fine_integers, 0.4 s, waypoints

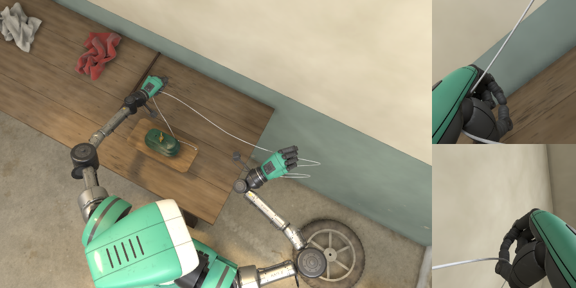R 547 -247 459, 80 -56 -22, 18 -13 98, 0, tips 17 40 106, 19 50 107, 6 45 63, -10 43 56, -22 42 51. L 714 403 64, 56 -9 -83, -82 13 -56, 0, tips 17 -39 105, 19 -55 108, 6 -43 74, -10 -40 66, -21 -39 60. Base. Camera -7 -182 1776, 32 13 -94, 46 -89 3
54676,-24659,45924,16437,8404,6821,0,1743,3990,10617,1944,4991,10728,649,4483,6256,-1002,4314,5584,-2183,4166,5091,71401,40349,6396,-17408,20402,-6299,0,1731,-3942,10528,1887,-5512,10817,580,-4341,7408,-1034,-4003,6602,-2122,-3925,5960,0,0,0

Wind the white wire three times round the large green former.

54686,-24643,45929,16435,8409,6819,0,1843,4749,10248,2097,4393,10356,644,4407,6315,-993,4274,5581,-2140,4143,5119,71394,40374,6361,-17396,20465,-6339,0,1731,-4042,10628,1881,-5490,10814,567,-4351,7428,-1043,-4009,6606,-2071,-3924,5962,7,3,-2
